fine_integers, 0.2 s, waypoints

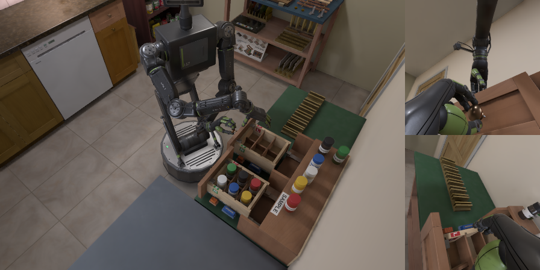R 535 100 179, 0 -1 -100, 39 92 -1, 96, tips 15 -12 123, 21 106 124, 4 106 125, -13 107 122, -28 104 102. L 453 27 80, 92 39 0, 10 -21 -97, 23, tips 14 -31 125, 23 -71 125, 3 -68 123, -10 -40 66, -21 -39 60. Base. Camera 1153 -557 1213, -53 30 -79, 50 86 -1
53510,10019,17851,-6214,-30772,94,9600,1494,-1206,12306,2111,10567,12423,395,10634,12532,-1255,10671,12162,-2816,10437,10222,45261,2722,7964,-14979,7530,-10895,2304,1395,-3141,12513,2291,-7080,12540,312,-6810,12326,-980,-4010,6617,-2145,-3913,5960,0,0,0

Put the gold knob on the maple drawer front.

53451,10176,17894,-6208,-30778,93,9600,1492,-1200,12307,2112,10562,12425,393,10631,12533,-1256,10666,12164,-2816,10434,10224,45572,3015,7876,-15029,7612,-10841,856,1453,-4348,12202,2218,-6492,12425,359,-6363,12218,-983,-4017,6577,-2126,-3914,5965,-2,2,-1
